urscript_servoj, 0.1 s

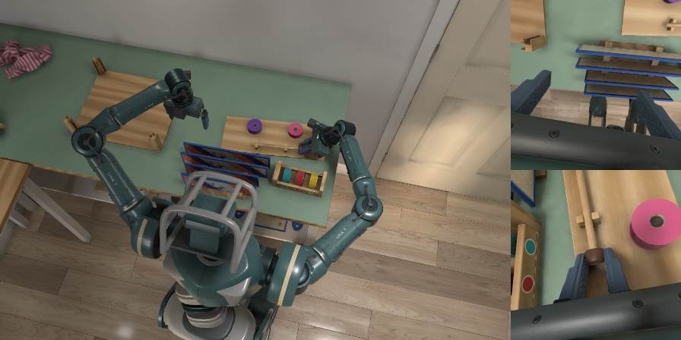R joints 85 32 -88 64 -55 76 104, 558 -106 27, -14 63 -77, 98 21 0, 22. L joints 147 45 -122 96 -51 99 -138, 412 248 267, 0 0 -100, 0 -100 0, 110. Torso joints 251. Base. Camera -273 -266 1601, 40 17 -90, 34 -94 -3
servoj([1.4827, 0.5621, -1.5438, 1.1167, -0.9552, 1.3179, 1.8085]) # right
rq_move(204) # right
servoj([2.5740, 0.7809, -2.1332, 1.6677, -0.8956, 1.7270, -2.4010]) # left
rq_move(0) # left
set_torso([0.251])
set_base([0.000, 0.000, 0.0000])

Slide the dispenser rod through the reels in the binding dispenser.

servoj([1.4875, 0.5627, -1.5425, 1.1171, -0.9538, 1.3226, 1.8114]) # right
rq_move(255) # right
servoj([2.5647, 0.7620, -2.1311, 1.6695, -0.8831, 1.7159, -2.3601]) # left
rq_move(44) # left
set_base([0.000, 0.000, 0.0001])
